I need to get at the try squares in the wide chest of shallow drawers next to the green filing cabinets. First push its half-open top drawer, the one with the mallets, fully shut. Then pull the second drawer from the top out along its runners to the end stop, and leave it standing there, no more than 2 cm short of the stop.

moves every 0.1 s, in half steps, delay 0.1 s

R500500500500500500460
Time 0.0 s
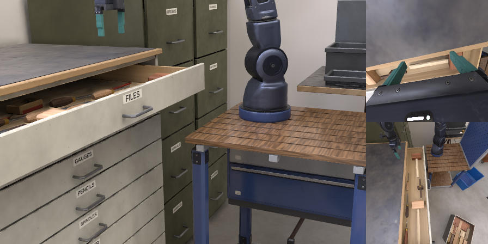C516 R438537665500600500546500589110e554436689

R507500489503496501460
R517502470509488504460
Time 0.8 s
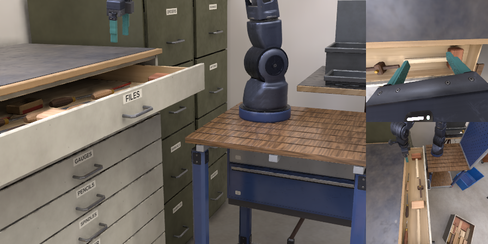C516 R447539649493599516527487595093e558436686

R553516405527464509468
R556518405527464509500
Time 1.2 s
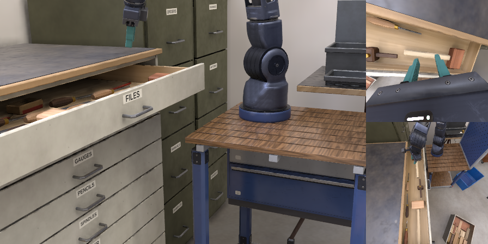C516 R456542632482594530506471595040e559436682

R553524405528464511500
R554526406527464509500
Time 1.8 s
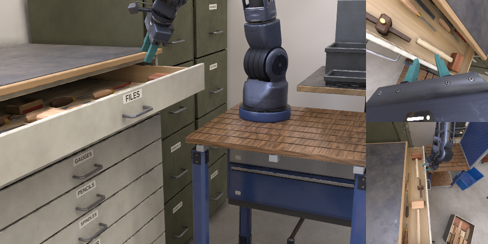C516 R471549607462581544479446582040e553438671

R548544408527462509500
R546548409528462511500
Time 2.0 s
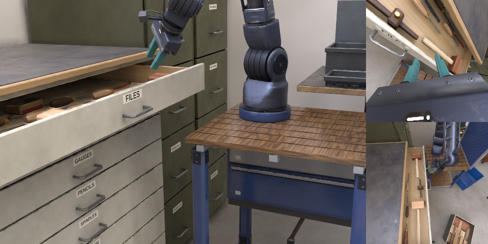C516 R475552599455577546472439574040e550440665

R541556412528464511500
R536564415528464511500
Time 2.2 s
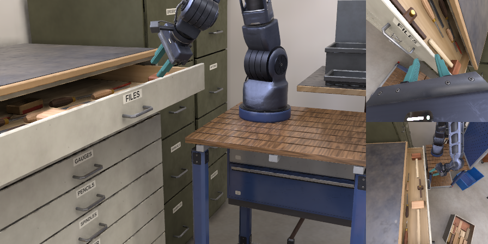C516 R480558589446570547464430562040e547443659

R526576425529464508500e468546402
R516588433529462508500
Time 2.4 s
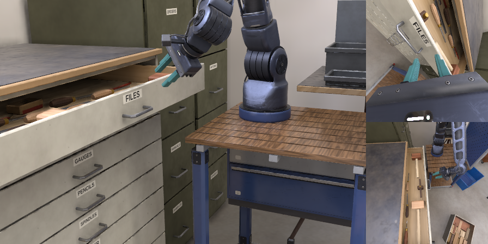C516 R483563581439564547461424552040e543446651

R501592450526466507500
R486588471524468508500
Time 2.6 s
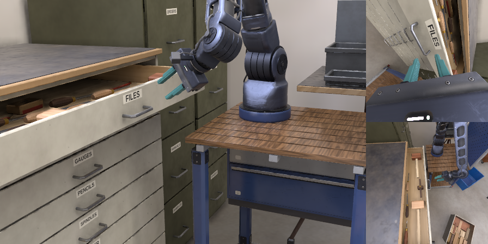C516 R484571575432558545457419540040e540450642

R479570490519474507500
R478550500513480506500
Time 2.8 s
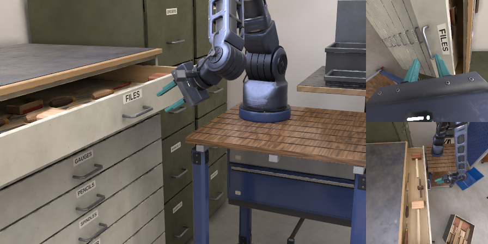C516 R483579573427553542456415530040e537455634

R483528504507488503500
hold
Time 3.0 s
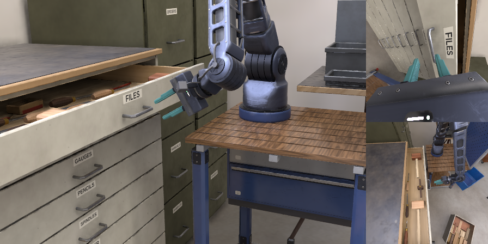C516 R481583573423550540456414524040e535458631

R498504501
R500500500
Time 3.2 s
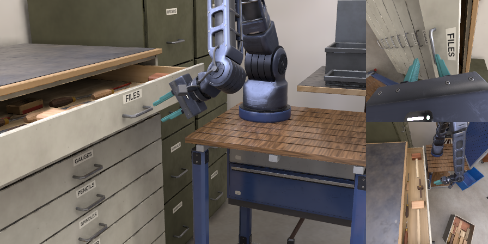C516 R480584573423550539455413523040e534458630

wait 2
R490502504
R477508508
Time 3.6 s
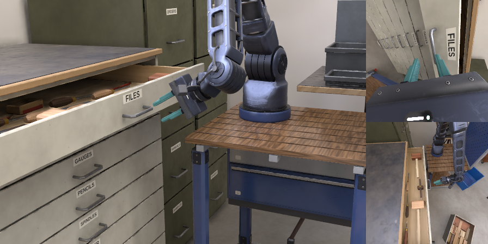C516 R480584573423550539455413523040e534458630

R459512514
R445510521
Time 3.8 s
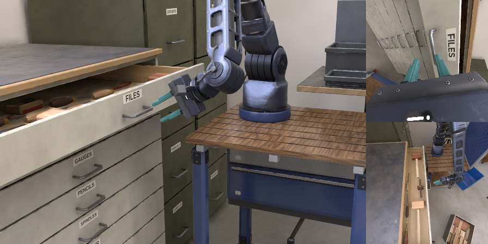C516 R480585574423550539455413523040e534459630

R442506525
R447502524
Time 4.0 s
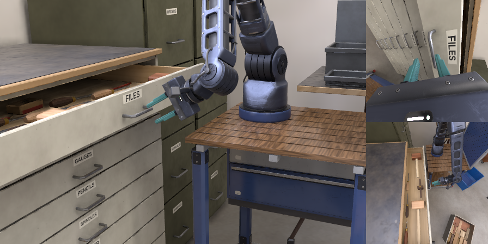C516 R475586575423550539455413523040e532459630

R455500522
R461500520
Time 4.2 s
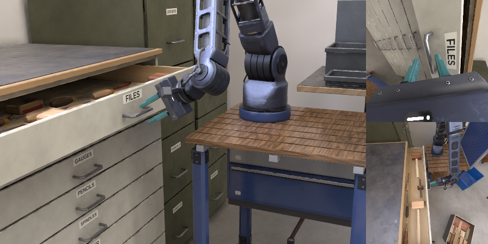C516 R469586578423550539455413523040e530459632

R461500520
R454500524
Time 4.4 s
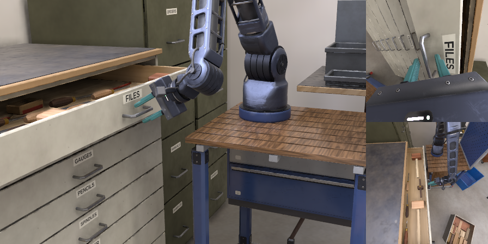C516 R466586579423550539455413523040e529459633

R437500531
R410500545
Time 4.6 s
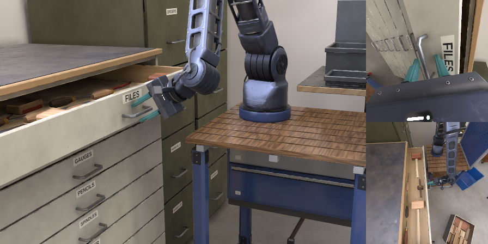C516 R464586580423550539455413523038e529459633

R397500551
R394500553
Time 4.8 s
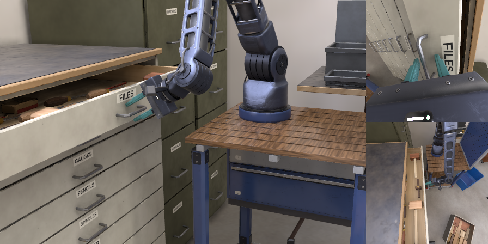C516 R460586583423550539455413523038e527459635

R396500552500500500500
R396500552
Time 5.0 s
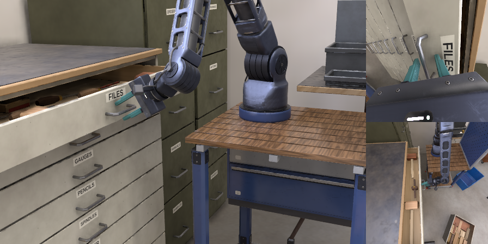C516 R450586588423550539455413523039e524459637

R397500551
R401500549
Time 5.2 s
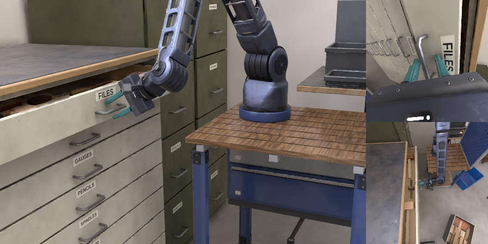C516 R442586592423550540456413523039e522459639

R409500543
R422500538
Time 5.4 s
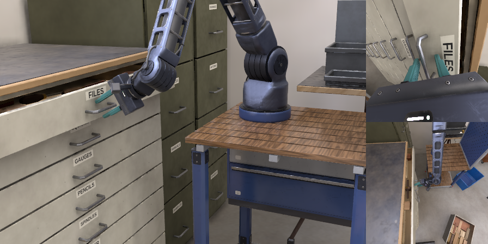C516 R434586596423550540456413523039e519460641

R437500531
R450500522
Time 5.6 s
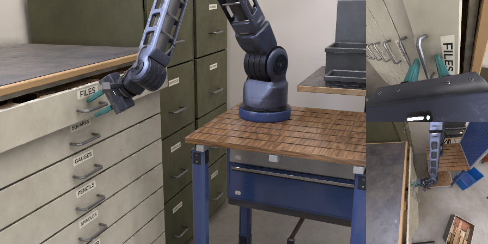C516 R429586599423550540456413523039e517460643

R460500519
R466500514
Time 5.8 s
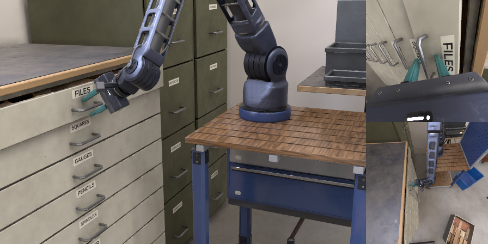C516 R424586601423550540456413523039e515461643

R470500512
R471500511
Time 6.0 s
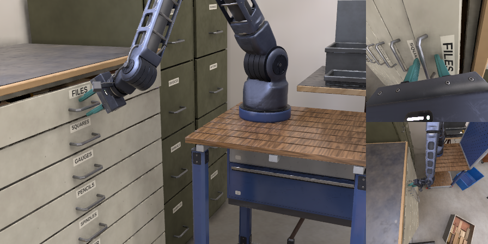C516 R422586602423550540456413523039e515461644

R476500511
R481500507
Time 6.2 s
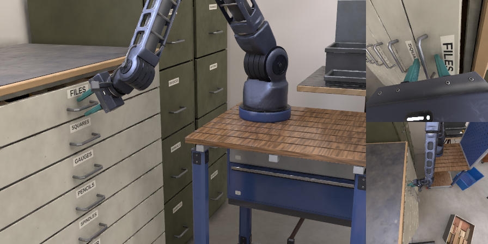C516 R420586603423550540456413523039e514461644

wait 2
R499500498
R520498487
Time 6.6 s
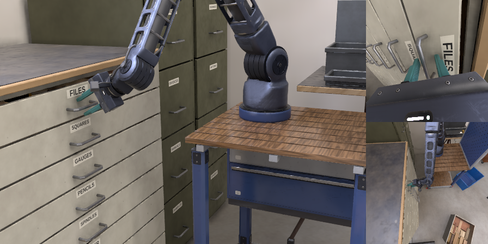C516 R420586603423550540456413523038e514461644

R553496471499498498500
R583502459498498494500
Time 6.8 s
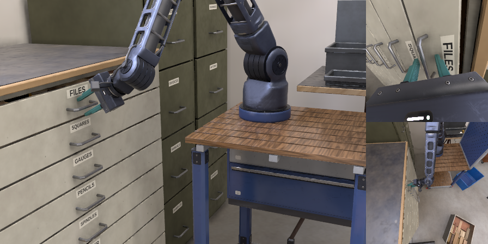C516 R422586602423550540456413523040e514461644

R581528460494500487500
R557560474490500480490
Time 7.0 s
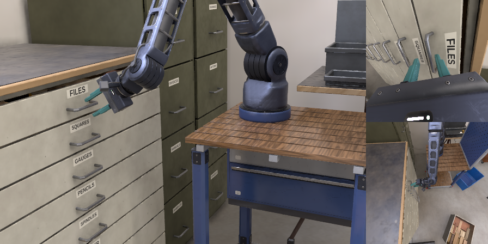C516 R427586599423551539455414523040e517460643

R515588493488500477500
R480598510488500474500
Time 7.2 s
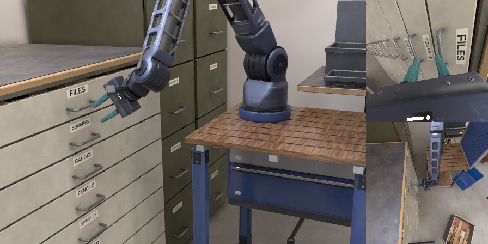C516 R434592596427557537449418526040e517460642

R457596522489502476500
R452584526489500479500
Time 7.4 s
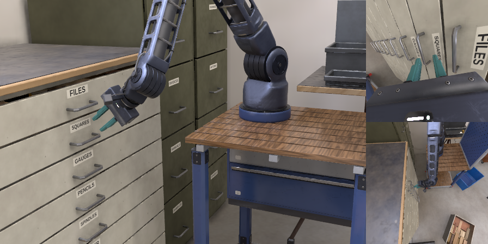C516 R432601597432564535443423529030e513463642

R456568523491500486500
R461552520
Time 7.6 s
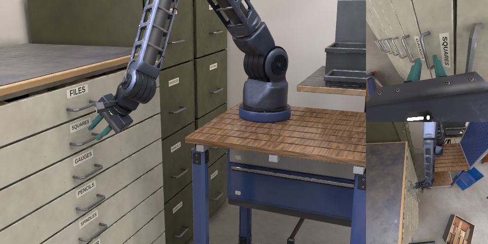C516 R428607599435568534439427531030e507466642

R471538514
R477526512
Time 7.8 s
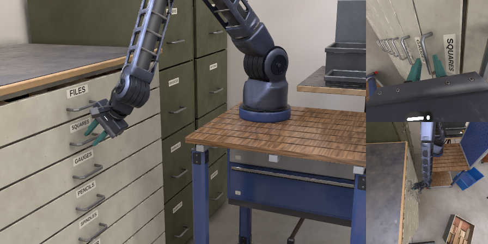C516 R424613601437571533437429533030e503469643

hold
R495504503
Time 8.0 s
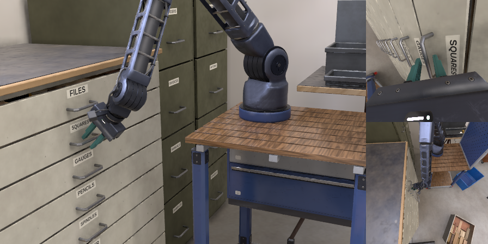C516 R423615602437571533437429533030e501471642

hold
R500500500500500500470
hold
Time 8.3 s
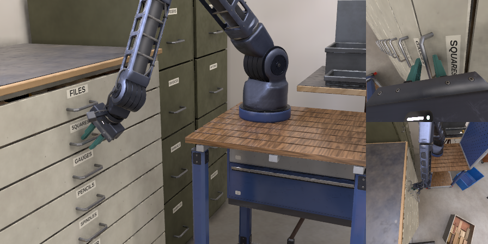C516 R422615603437571533437429533030e500471642

R498502501
hold
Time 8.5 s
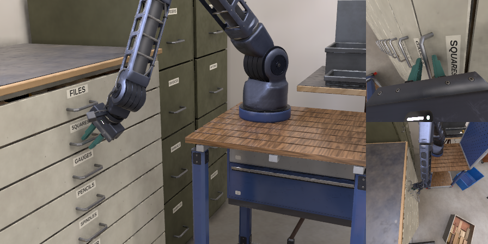C516 R422615603437571533437429533015e500471642

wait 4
R505500497
R516500492
R536500482
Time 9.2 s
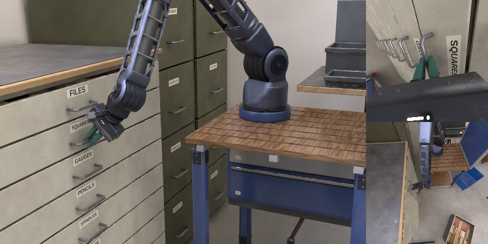C516 R422615603437571533437429533010e500471642

R559500470
R587500454
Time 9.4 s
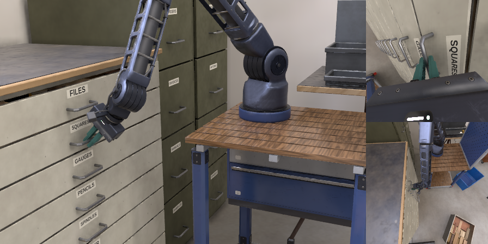C516 R422615602437570533438429532010e501471642

R607500444
R620500438
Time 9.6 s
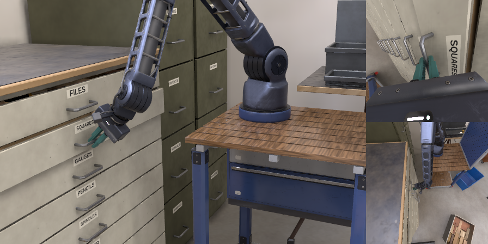C516 R428615600437570533438429532010e503471640

R629500435
R634500431
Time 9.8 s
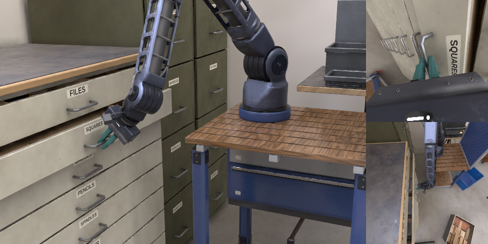C516 R436615595437570533438428532010e506470637

R636500430
R636500430
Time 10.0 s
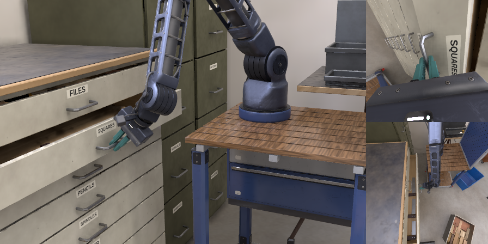C516 R446615590437570533438428533010e509469634

R636500430
R636500430
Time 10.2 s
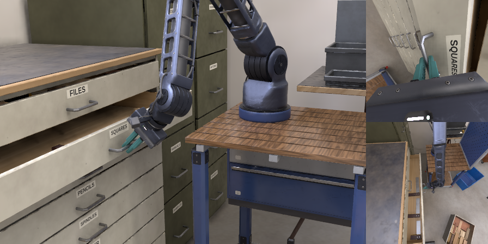C516 R457615584437570533438428533010e513469630

R636500430
R636500430
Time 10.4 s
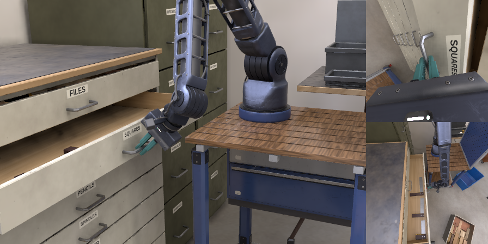C516 R467615579437570534438428533010e517469627

R636500430
R636500430
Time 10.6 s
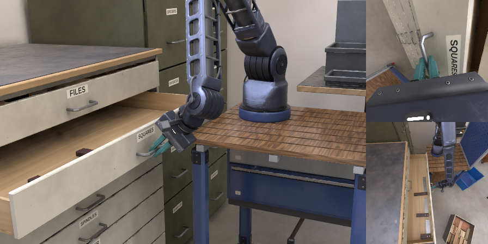C516 R478615574437570534438428532010e520470623

R636502430
R636502430
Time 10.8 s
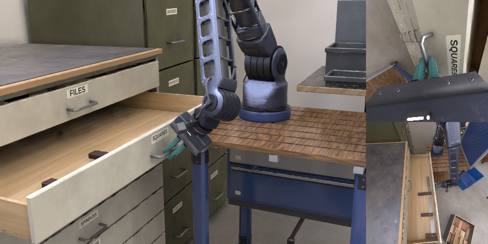C516 R488615568437570534438428532010e524471619

R632502433
R623502436
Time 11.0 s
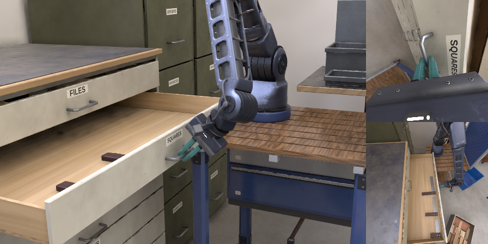C516 R496615564437570534438428532010e528472615

R613502443
R598502450
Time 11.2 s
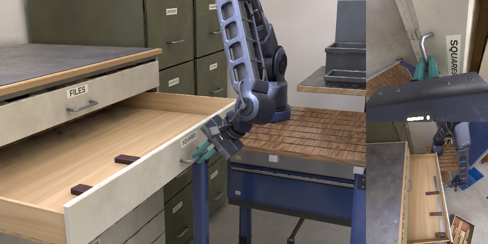C516 R508615558437570534438428532010e531473611

R585502455
R569502463
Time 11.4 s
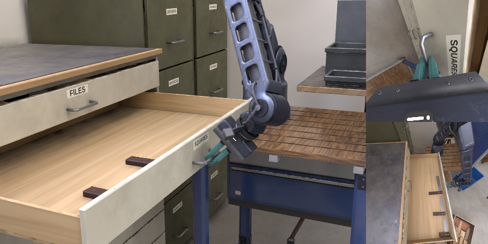C516 R516615554437570534438428532010e534475607

R554502470
R539502480
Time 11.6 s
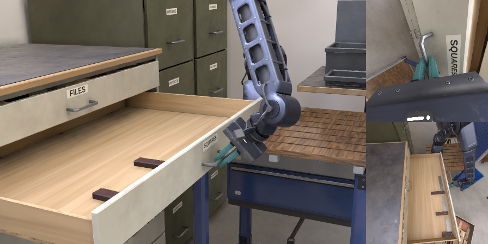C516 R521615551437570534438428532010e537476605

hold
hold
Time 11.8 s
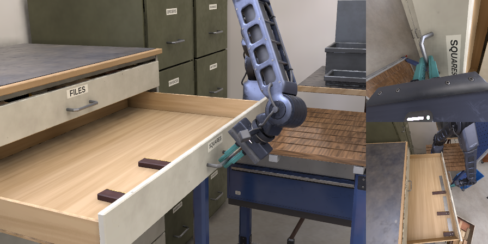C516 R524615550437570534438428532010e538476604

hold
hold
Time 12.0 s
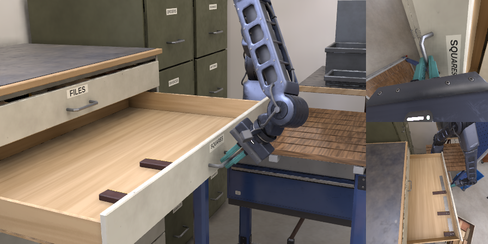C516 R525615549437570534438428532010e538476604

R520502490
R523502488
R526502486
R528502485
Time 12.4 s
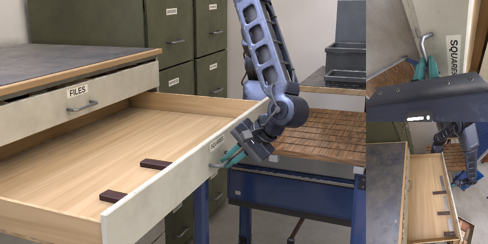C516 R525615549437570534438428532010e538477604

R526502486
R500500500499500498500
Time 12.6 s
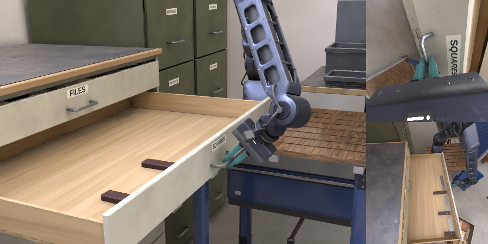C516 R526615549437570534438428532010e539477603

hold
hold
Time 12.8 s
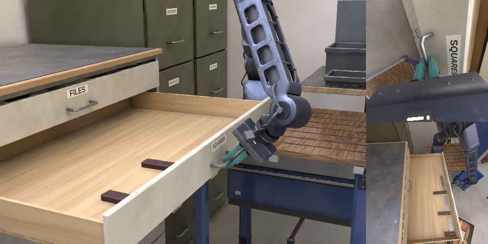C516 R526615549437569534438428532010e539477603

hold
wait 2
R502500499499498498518
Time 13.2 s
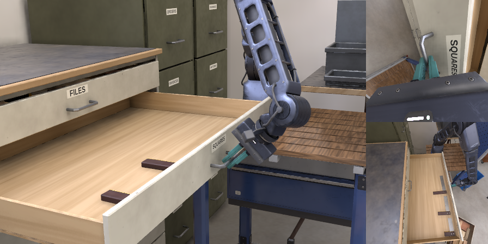C516 R526615549437570534438428532010e539476604

hold
hold
hold
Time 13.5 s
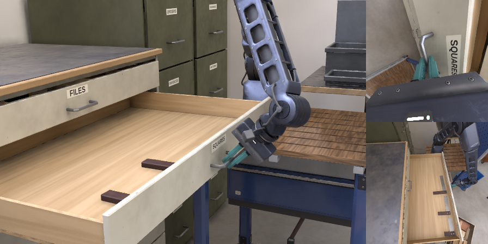C516 R526615549437570533438429532011e538476604

hold
hold
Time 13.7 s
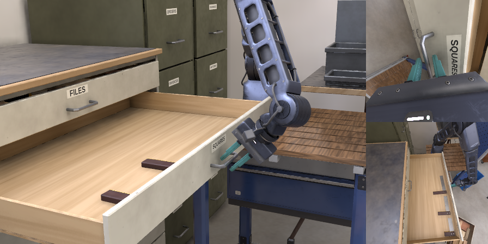C516 R526615549437570533437429532028e538476604

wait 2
R510488494
R523474488
